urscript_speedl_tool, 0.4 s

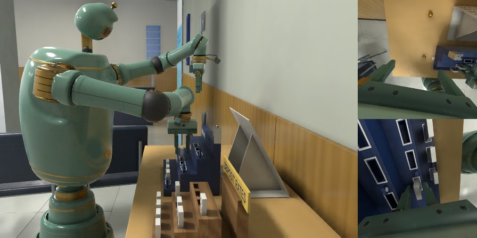R 14 334 1209, 0 100 4, -100 0 -5, 30. L 94 119 1504, 0 100 0, -13 0 -99, 110. Base. Camera 441, 0 17 99, 100 -1 0

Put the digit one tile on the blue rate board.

speedl(in_tool([0.007, 0.004, -0.052, 0.00, 0.00, 0.00]), a=5) # right
rq_move(186) # right
speedl(in_tool([0.000, 0.000, 0.000, 0.00, 0.00, 0.00]), a=5) # left
rq_move(0) # left
set_base([0.000, 0.000, 0.000])
